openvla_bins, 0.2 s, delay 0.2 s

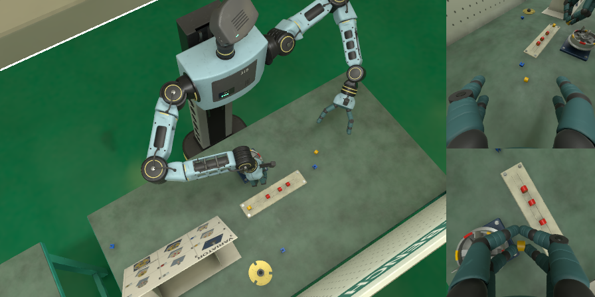R 151 113 1432, 38 36 85, 4 92 -40, 0, tips 19 -9 128, 19 5 126, -19 13 130, -19 -12 130. L 461 -97 1474, -30 90 32, -91 -37 18, 112, tips 18 64 131, 19 -64 131, -19 -64 131, -19 64 131. Base. Camera 1463, -2 -39 -92

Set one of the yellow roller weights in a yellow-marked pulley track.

127 116 137 132 134 160 0 128 136 124 128 115 122 128 116 122 128 139 122 128 128 128 128 128 128 254 128 128 128 128 128 128 128 128 128 128 128 128 128 128 128
